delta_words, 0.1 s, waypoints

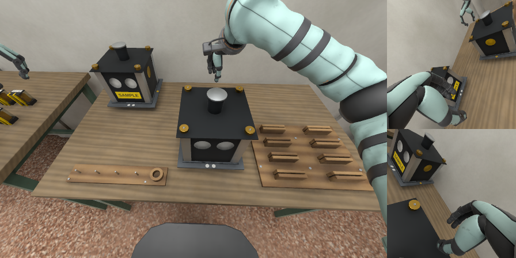R 65 251 409, 0 100 0, -24 0 97, 34, tips 12 16 104, 17 62 105, 3 63 105. L -410 177 274, 0 100 0, -60 0 -80, 34, tips 13 -16 104, 18 -63 105, 3 -63 105. Base. Head 2 42. Camera 1300, 0 80 60, 100 1 0

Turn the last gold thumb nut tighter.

R right 29 up 2 near 1 ccw 8t500500500i500501500m500500500 L left 1 tipaway 0 open 1t501500500i501499500m500499500 B500500500 E501500
